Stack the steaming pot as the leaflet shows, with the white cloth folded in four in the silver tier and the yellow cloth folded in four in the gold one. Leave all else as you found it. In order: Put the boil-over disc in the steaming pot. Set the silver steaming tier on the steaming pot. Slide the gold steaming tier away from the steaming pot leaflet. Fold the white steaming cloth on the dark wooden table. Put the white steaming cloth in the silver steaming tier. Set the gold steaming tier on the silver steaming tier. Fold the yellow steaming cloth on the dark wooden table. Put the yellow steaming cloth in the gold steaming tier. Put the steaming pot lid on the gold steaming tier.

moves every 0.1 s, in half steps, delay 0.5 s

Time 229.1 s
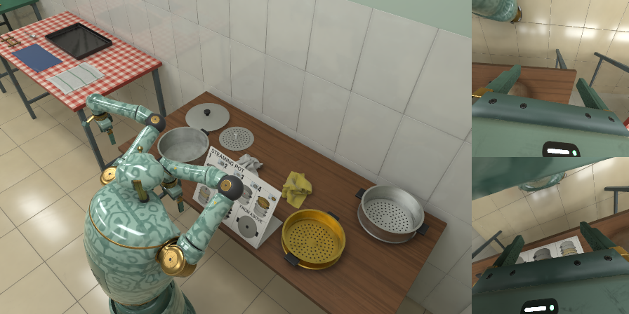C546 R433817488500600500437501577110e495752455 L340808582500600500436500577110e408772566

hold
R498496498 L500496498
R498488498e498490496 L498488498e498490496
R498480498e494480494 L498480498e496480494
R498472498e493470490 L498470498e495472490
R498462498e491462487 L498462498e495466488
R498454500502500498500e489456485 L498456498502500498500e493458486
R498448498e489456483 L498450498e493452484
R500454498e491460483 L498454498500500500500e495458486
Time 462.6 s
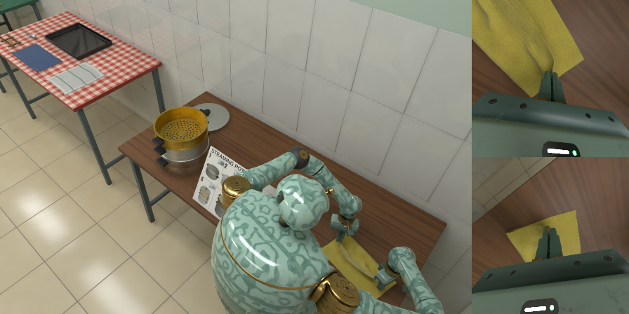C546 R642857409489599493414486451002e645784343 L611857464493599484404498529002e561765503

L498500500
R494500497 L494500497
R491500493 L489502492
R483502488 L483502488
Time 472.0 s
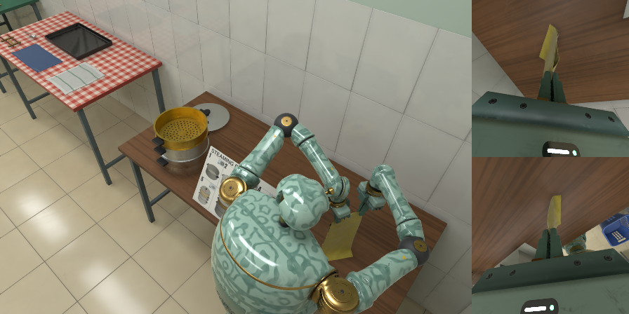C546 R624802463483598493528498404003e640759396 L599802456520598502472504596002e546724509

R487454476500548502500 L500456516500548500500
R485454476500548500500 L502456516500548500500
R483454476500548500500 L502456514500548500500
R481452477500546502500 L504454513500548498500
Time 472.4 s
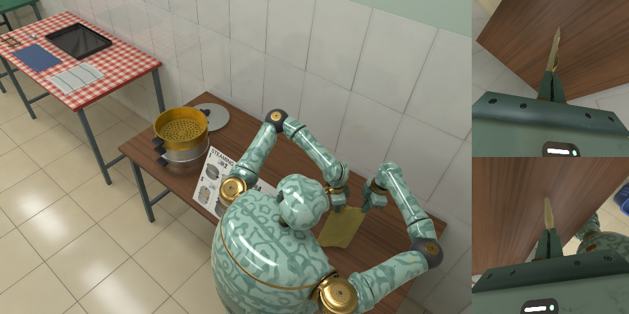C546 R623791457482598499493498400003e644749388 L597791460519598496507503600002e538725514

R481456479500544502500 L507456511500546498500
R480460481500542500500 L507462509502542500500
R484470486498532500500 L505472505502532500500
R489480491498522500500 L504480503500520500500
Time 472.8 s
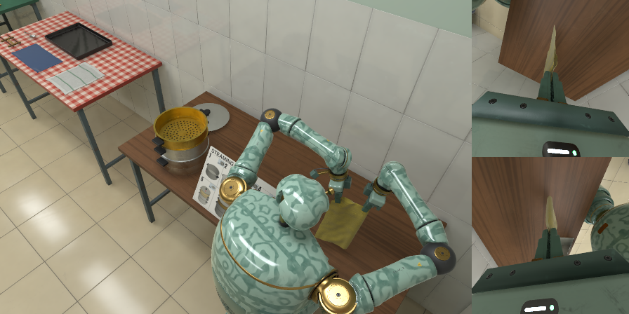C546 R620781452482598506457498410003e645739379 L597781464516598488543504590002e534727518

R494490497500510500500 L500490502500510500500
R498496500
L500500500
hold
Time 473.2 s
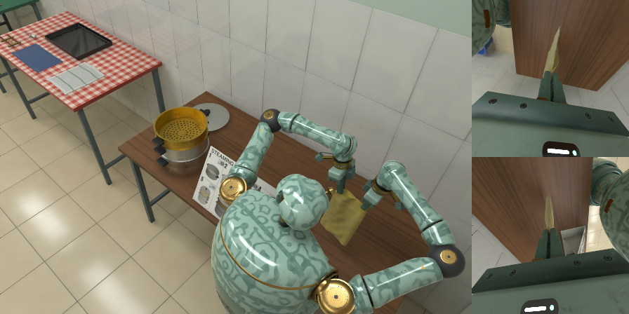C546 R616771447485598512429498430003e643730372 L598771467511598484571504570002e535728518

hold
hold
hold
hold
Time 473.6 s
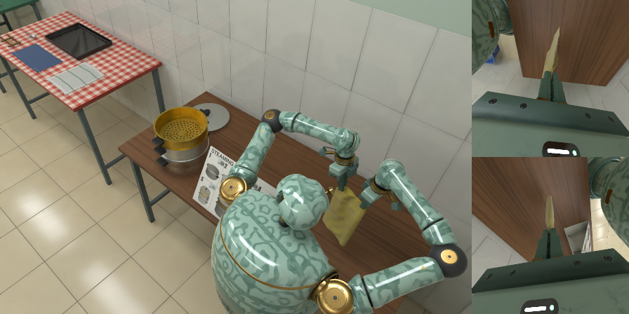C546 R614769446486598513422497437003e642726371 L599769467509598483578504563002e536727517

hold
hold
hold
R500496500 L498496500
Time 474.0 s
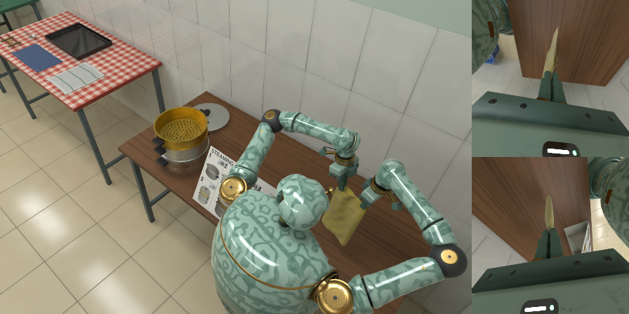C546 R614769446486598513422497437003e642726371 L599769467509598483578503563002e536728517

R498486498e496484497 L498486498e496488497
R498474498e493474495 L498474498e495476495
R496464497e492470497 L496464497500500498500e495468493
R496458497e492466499 L496458497e493464493
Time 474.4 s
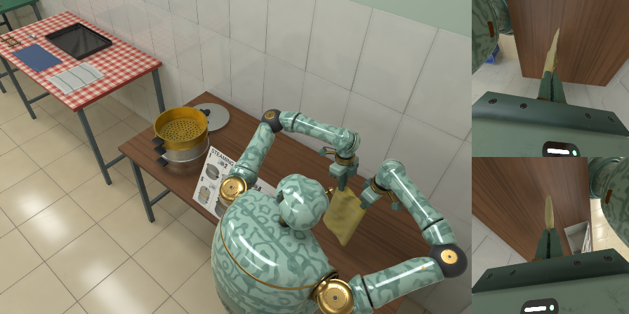C546 R614769446486598513422497437003e642727371 L599769467509598483578504563002e536728517

R498448500e490458497 L498448500e493456489
R500454500e490460497 L500454500e495458489
R500462500e492464497 L500460498e497462492
R500464500e494464497 L500462498e497464494
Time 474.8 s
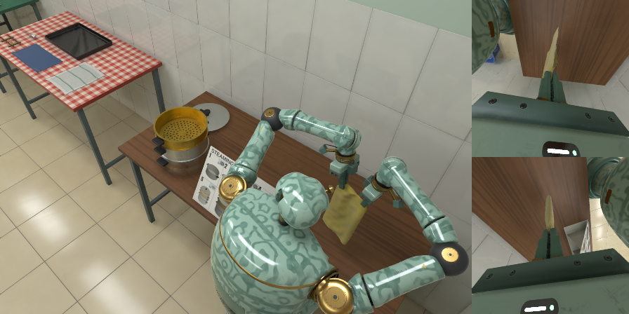C546 R614765446486598513422497437003e642723371 L599765467510598483578503563002e535725516

R500456500e492460497 L500456500e495460493
R498458500e492462497 L498460500e495460493
R498460500e494464497 L498462500e495462493
R500462500e494464497 L500462500e497464494
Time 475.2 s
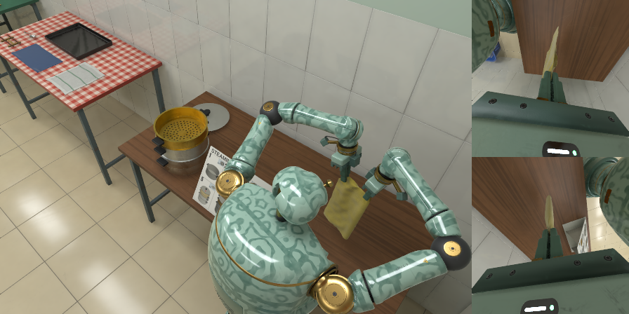C546 R614754446486598513422497437003e639715370 L598754467510598483578503563002e534715514

R500460500e494462497 L500460500e497462494
R500460500e494462497 L498458500e497462494
R498462500e494464497 L498462500e499464496
R498462498e496464497 L500464500e499464496
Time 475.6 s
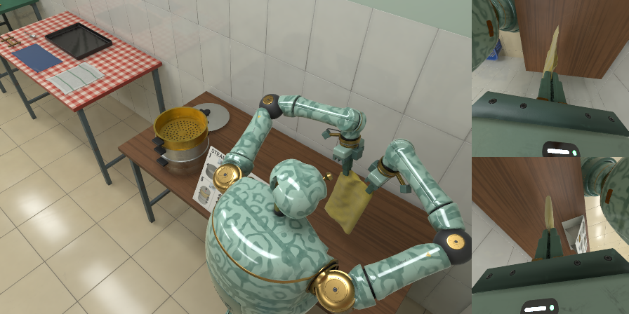C546 R614745446486598513422497437003e638706370 L598745467510598483578503563002e533707513

R500458500e496462497 L500460500e499460494
R500458500e494460499 L500456500e499458494
R500462500e496464499 L500460498e499462496
R500458500e496462499 L500458498e499460496
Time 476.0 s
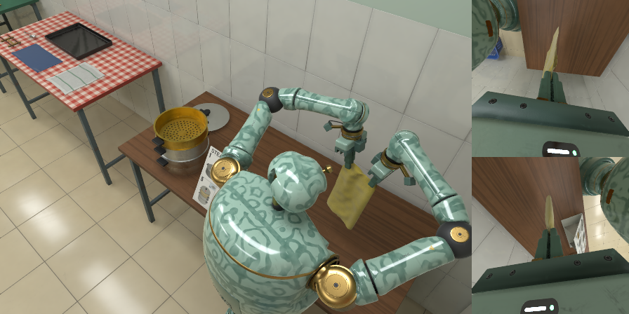C546 R614737446486598513422497437003e636698370 L598736467510598483578503563002e532698512

R500458500e496460499 L500458500e499460496
R498466500e498466500 L498466500e498466498
R498478500e500476500 L498478500e500474500
R500488500 L500488500
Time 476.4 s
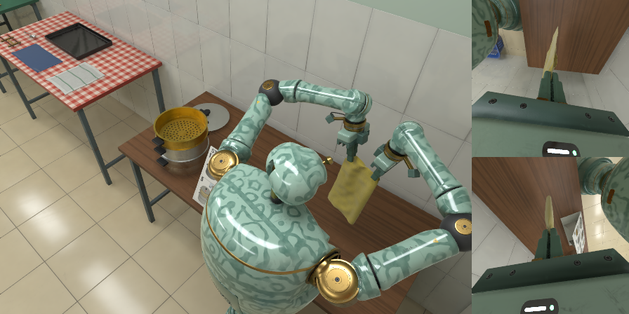C546 R614728446486598513422497437003e635689370 L599728467510598483578503563002e531690510

hold
hold
hold
hold
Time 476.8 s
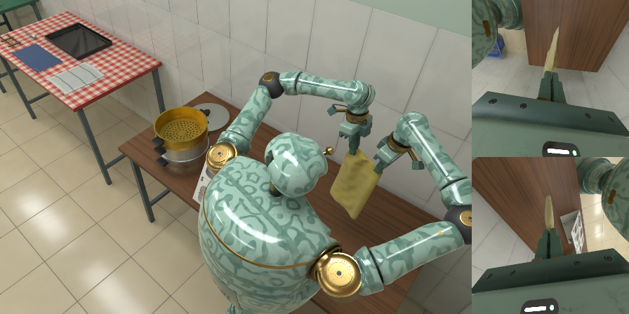C546 R614720446486598513422497437003e634681370 L599720467510598483578503563002e531681510

hold
hold
B500501500
B499503500
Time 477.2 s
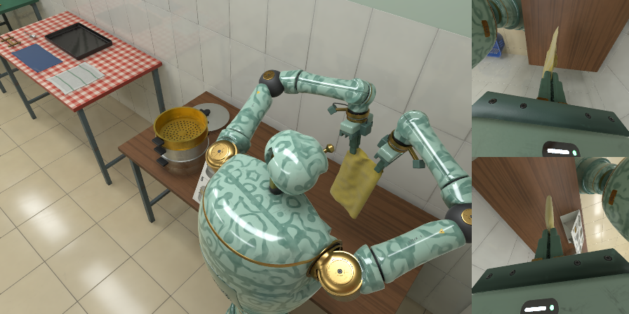C546 R615719446486598513422497437003e634680370 L599719467510598483578503563002e531680510

B498507501
B498510501
B498513501
B497516502
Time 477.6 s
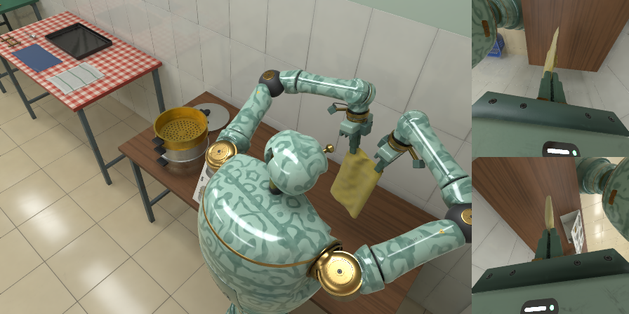C546 R614719446486598513422497437003e634680370 L599719467510598483578503563002e531680510

B496518502
B495521502
B495524503
B494526503
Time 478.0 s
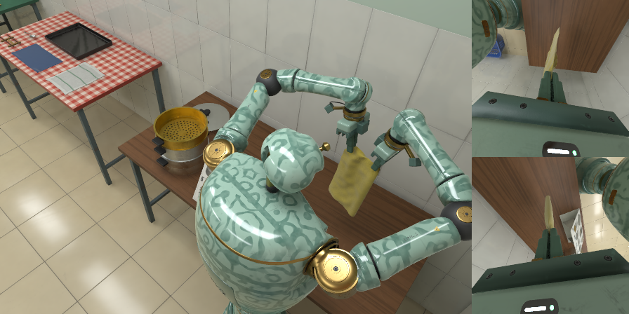C546 R612719448486598513422497437003e632680372 L596719469510598483577503563002e529680511

B494529503
B493532504
B493534504
B492536504
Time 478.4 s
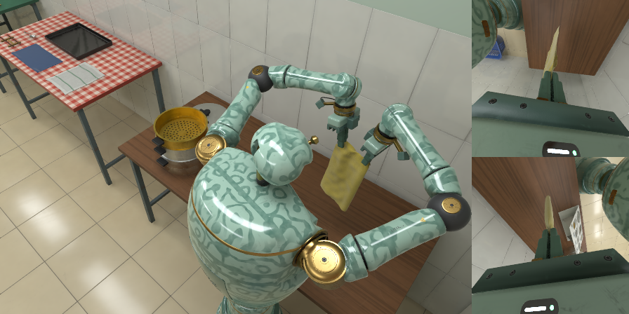C546 R605719455486598513423497436003e626680378 L589719476510598483577503564002e522680517

B491538504
B491540505
B491542505
B491544505
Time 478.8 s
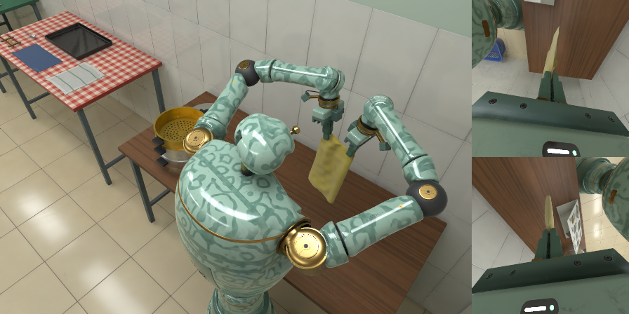C546 R594719465486598513424497436003e617680388 L578719486510598483576503565002e511680526

B490546505
B490547505
B490548505
B489549505
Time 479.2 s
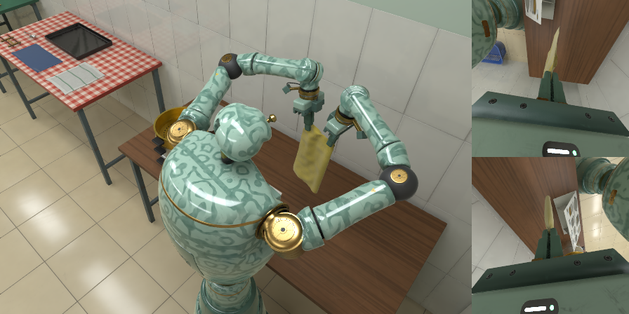C546 R579719477486598513424497435003e604680400 L563719498511598483575503566002e496680537

B489549506
B489551506
B489552506
B489552506
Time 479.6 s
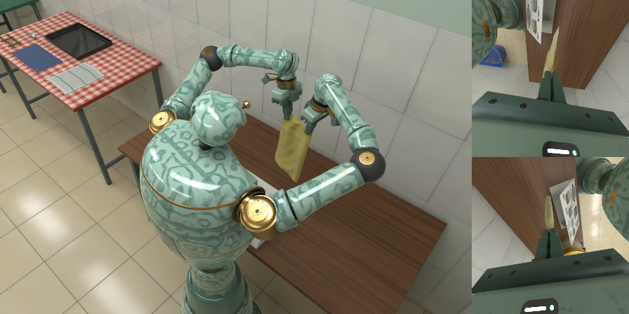C546 R562719493486598512426497433003e588680415 L546719513511598483574503567002e478680550

B488552506
B488553505
B489553505
B489552506
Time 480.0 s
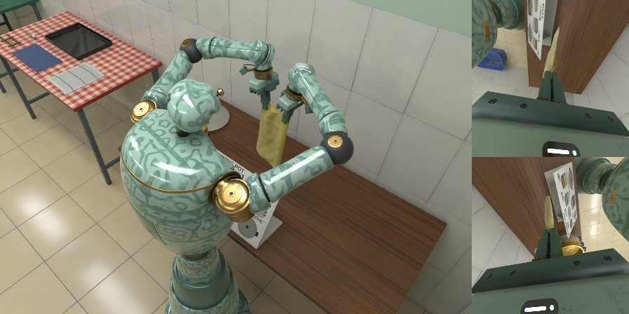C546 R543719508485598512427497432003e570680431 L526719528511598484573503568002e458680564

B489552506
B489551506
B489551506
B489550506
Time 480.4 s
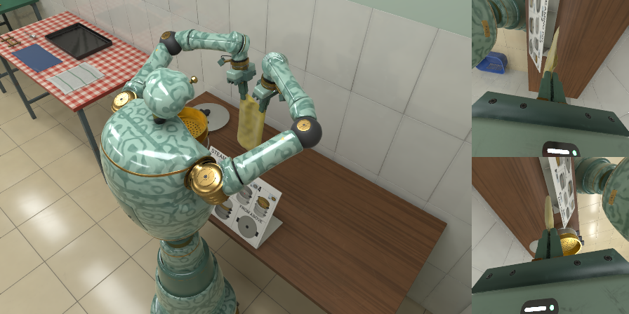C546 R523719524485598512428497431003e551680448 L506719544511598484572503569002e437680579

B489549505
B489548505
B490547505
B490545505
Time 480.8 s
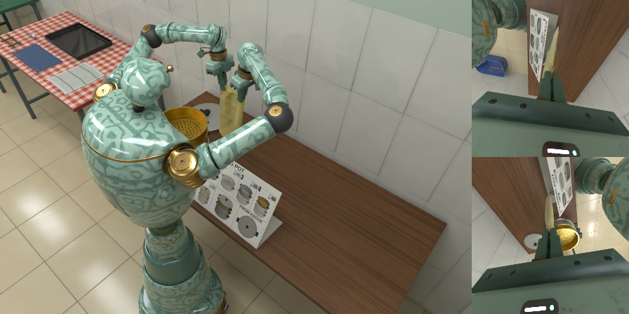C546 R503719540485598511429497429003e533680464 L485719559512598484571503571002e416680593

B490543505
B491542505
B492540504
B492538504
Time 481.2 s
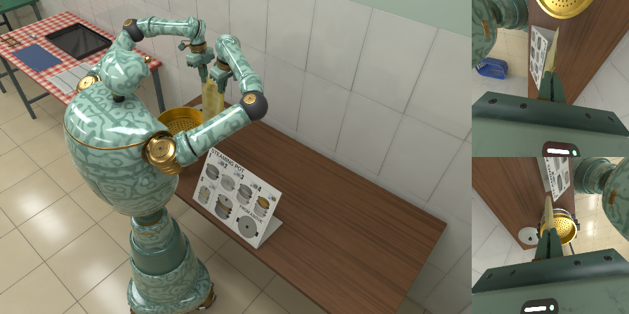C546 R483719554485598511430497428003e514680479 L465719573512598484569503572002e396680606

B492536504
B493533504
B493531504
B494529503
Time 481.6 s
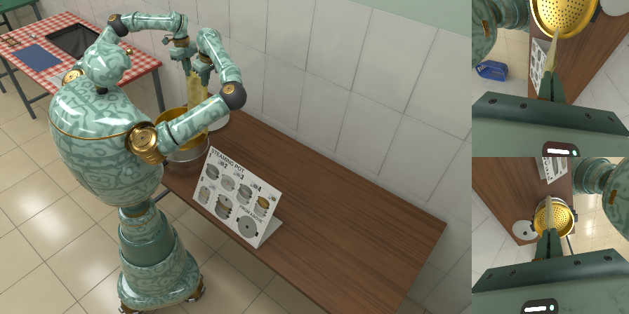C546 R466719567485598511431497427003e498680492 L448719585512598484568503573002e377680617

B494526503
B495524503
B496521502
B496518502
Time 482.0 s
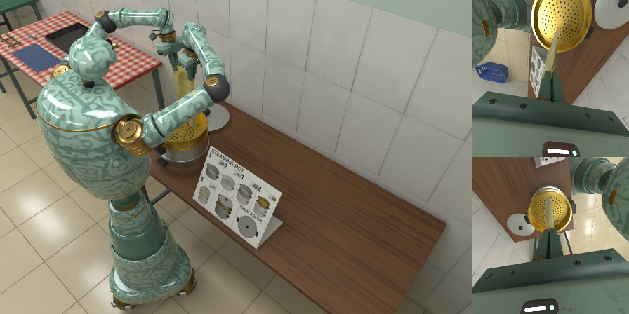C546 R452719577485598511432497426003e485680502 L434719595513598485567503574002e362680626

B497515502
B497512501
B498509501
B499506501
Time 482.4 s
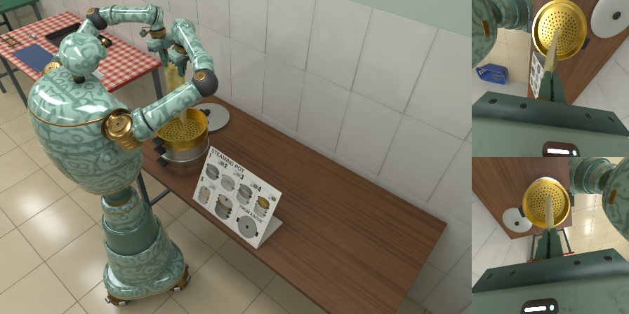C546 R442719584484598511433497426003e474680510 L423719602513598485567503574002e351680633

B499504500
hold
hold
hold
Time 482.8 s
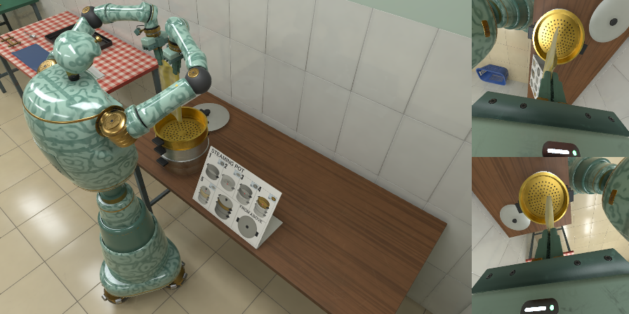C546 R436719587484598511433497426003e468680515 L417719606513598485567503575002e344680636

hold
hold
E501500
E516499
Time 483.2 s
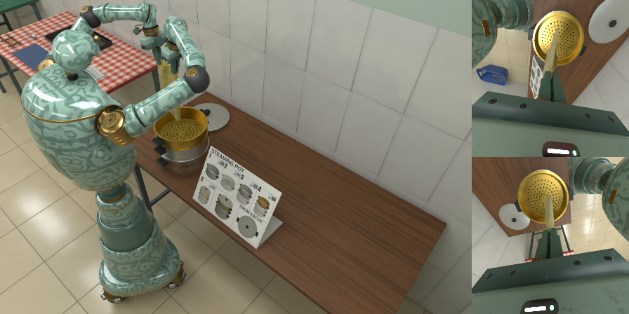C546 R435719588484598511433497425003e467680516 L416719606513598485566503575002e342680637

E545497
E577496
E600495
E606495
E592495
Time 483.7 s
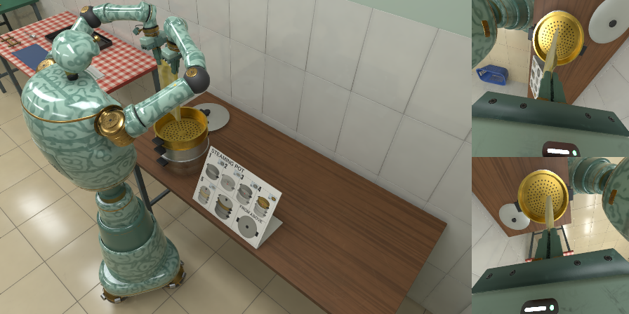C546 R435719588484598511433497425003e467680516 L416719606513598485566503575002e342680637

E562497
hold
hold
hold
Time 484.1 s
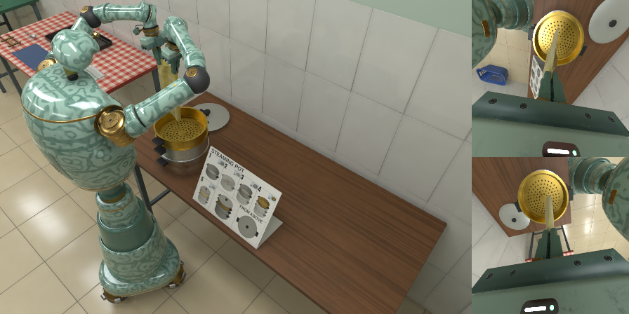C546 R435719588484598511433497425003e467680516 L416719606513598485566503575002e342680637

hold
hold
hold
R492510493 L492512493
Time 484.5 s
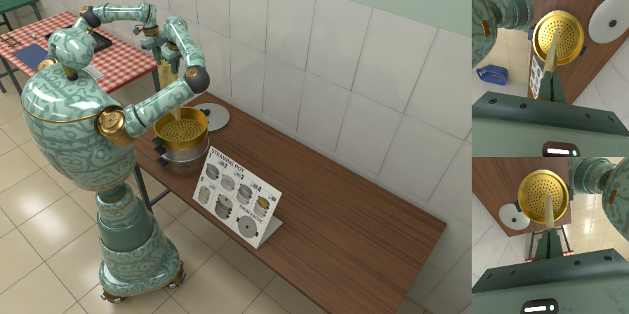C546 R435719588484598511433497425003e467680516 L416719606513598485566503575002e342680637

R484524487 L484528487
R476542476 L474550480
R469558471 L466568473
R472570474 L470578475
R481576482498498501500 L480580485
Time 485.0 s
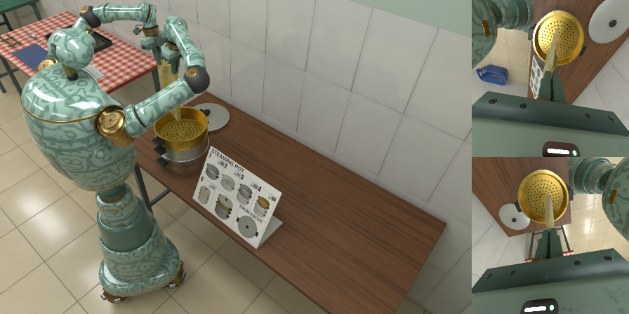C546 R435719588484598511433497425003e467680516 L416719606513598485566503575002e342680637

R496576495 L496578498500500503500
R510572510 L509572511
R522562521 L520562522
R529554531 L528554529
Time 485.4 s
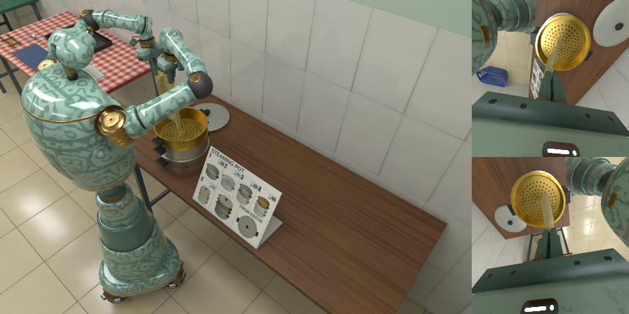C546 R429730583485598511433498426003e469684513 L410732601513598485566503575002e339685641

R533552535 L532554534
R535554538 L536554536
R539556540 L539556540
R542558543 L542558543
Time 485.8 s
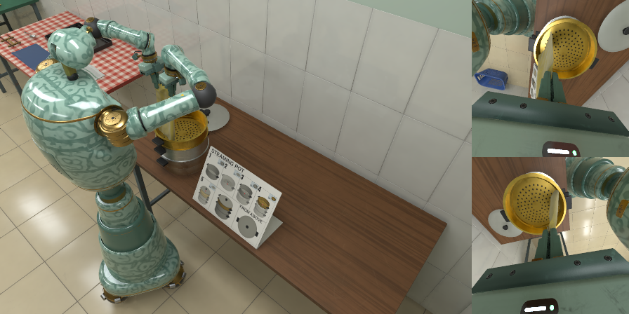C546 R429747583484598509434496425003e472694514 L410749602511598485566504575002e340695643

R543560545 L543558545
R542558543 L542558543
R542558543 L542560543
R543560545502502499500 L543560545502498496500
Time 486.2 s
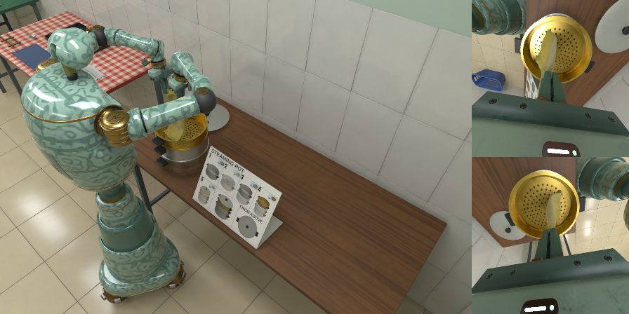C546 R437759591484598509434496425003e471703518 L418761610511598484567504574002e343704643

R542558543 L543556542
R538552539 L538550539
R528538529 L528538529502500499500
R518522519 L518524516
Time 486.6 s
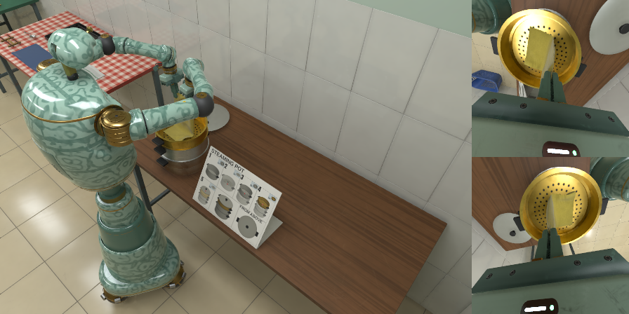C546 R447772601483598509434496425003e468713524 L427775620511598484567505574002e349714640

R507510509 L509510508
hold
hold
hold
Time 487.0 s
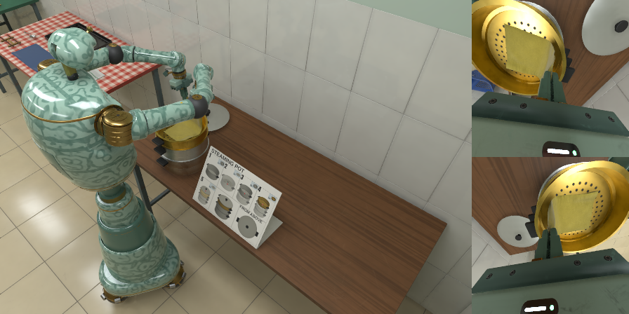C546 R456785610483598509434496425003e462722532 L436787629512598484566504575002e357723634

hold
hold
R491500492 L493500491
R481502482 L484502482
R472510471 L473510475
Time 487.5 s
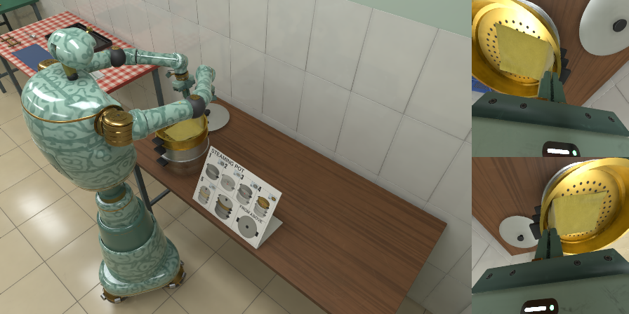C546 R457787612484598510434497425003e459724535 L437789630512598485566503575002e360725631

R463518463 L465518469500502500500
R462528464 L466528466
R464534467 L468534469
R468534469501502502500 L471534472
R471532472 L475530474
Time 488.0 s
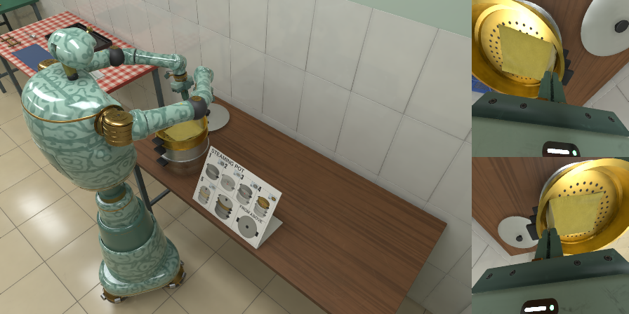C546 R455788609484598510434497425003e461724533 L435790628512598485566503575002e358725633

R480524478e506506488 L480524480
R486516486 L487514487
R492506493 L492508493
hold
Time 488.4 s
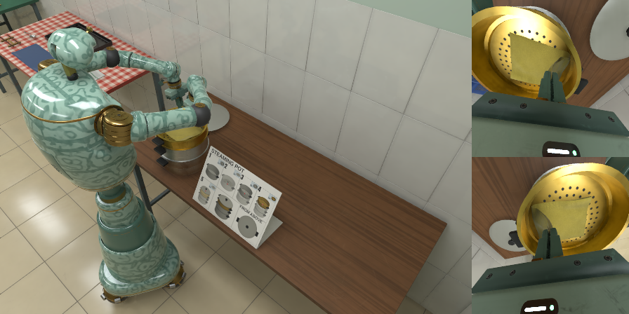C546 R446795602484598510434497425003e464727527 L428797621512598485567503574002e351728636

hold
hold
hold
R495502494500502500500 L496500495500502500500
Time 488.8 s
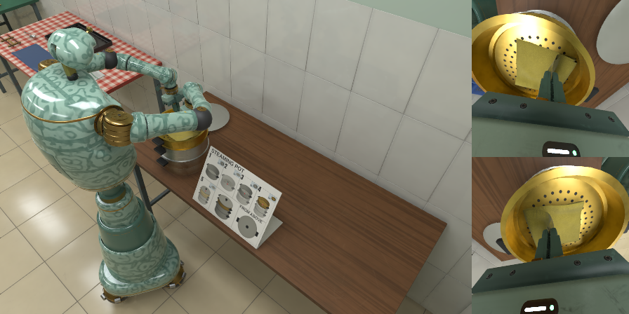C546 R442800598484598511433497426003e466729523 L424801617512598485567503574002e348731637

R487506487500504500500 L490504490500504500500
R478512479500506500500 L481512482500506500500
R472518474500506500500 L476518476500508500500e488504504
R472528474500506500500 L476526476
R474538477 L477532480500502500500
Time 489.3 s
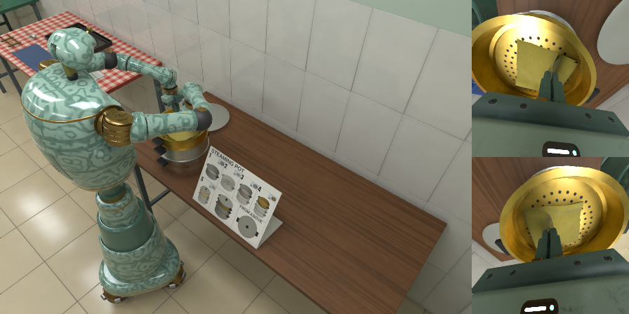C546 R442800597484598511433497426003e466729523 L424802617512598485567503574002e348731637

R477542480 L477538480
R481540482 L481536482
R486530486 L487526487
R490518490500500500539 L491516492500500500540
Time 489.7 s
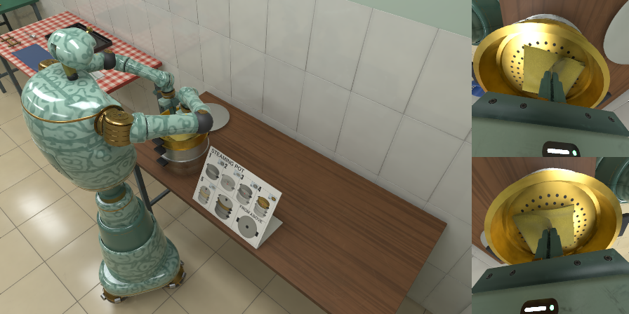C546 R438803593484598511430497428003e467731520 L420804614511598484570503571002e346732637

R495508497
L499502498
hold
R499498498500500500483 L499500498500502500482
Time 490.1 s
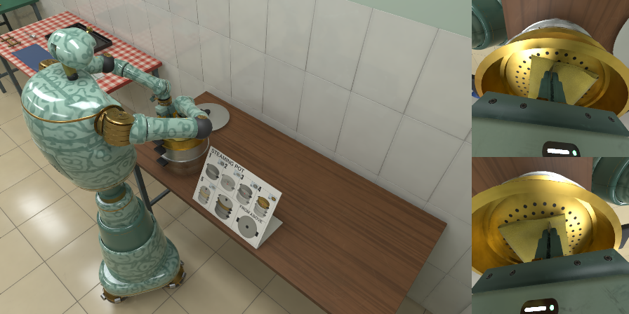C546 R433812588484598511429497429003e466736518 L415813609511598484571503571002e344736637

R495498494 L493498495
R489498489500500500476 L487498490500500500492
R482498484 L482496484
R478496479 L477496480
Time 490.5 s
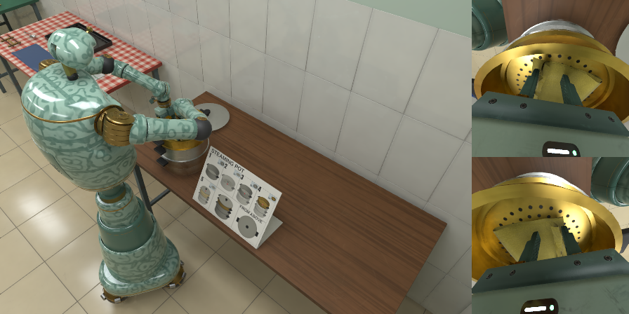C546 R432814588484598511429497429042e465738518 L415815608511598484571503571042e343738637

R480496480 L480496480
R484498487 L486496486
R492500493 L492498493
hold
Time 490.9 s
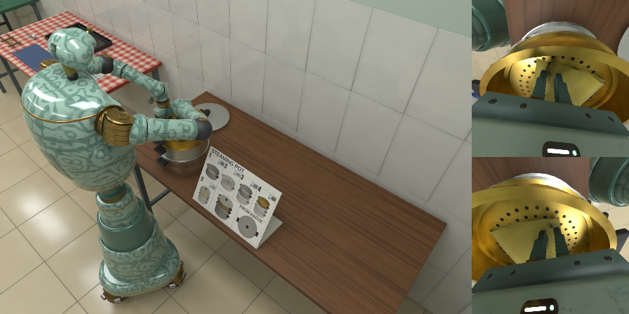C546 R430814586484598511429497429016e465738517 L413814607511598484571503570016e342738637

hold
hold
R501484502 L501484502
R502464503 L502464503
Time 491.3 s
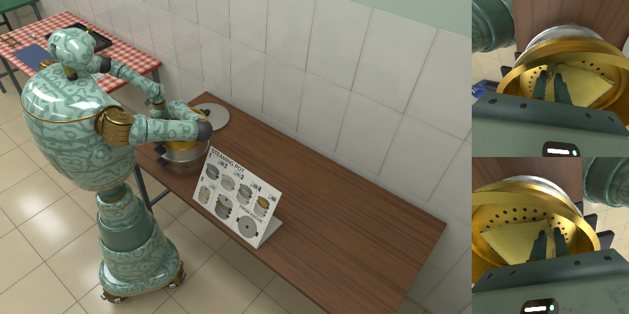C546 R426813583484598512429497429016e466738516 L409814603511598484571503570016e340738638

R507438505 L507438505
R509420508500500500508 L507420509501500502508
R511418504499500498500 L498422520502502503500
R512426496499498498509 L485432532505506503509
R513448484499496498500 L464456548508512507500
